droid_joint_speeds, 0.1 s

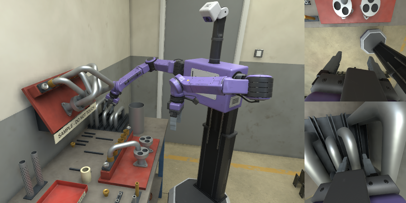R joints 95 90 62 96 -99 -65 -7, 461 -597 903, 27 -30 -91, 61 -68 40, 44. L joints 109 35 75 117 -48 -96 48, 404 71 1051, 0 0 -100, -87 -50 0, 81. Torso joints 820. Base. Camera 1061 717 1523, -57 -74 -36, -79 61 2

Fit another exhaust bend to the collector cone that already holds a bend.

[-0.01, -0.03, -0.02, -0.03, 0.00, 0.03, 0.00, 0.53, -0.01, -0.01, 0.00, -0.02, 0.00, 0.00, -0.01, 0.14, 0.000, 0.000, 0.000, 0.00]
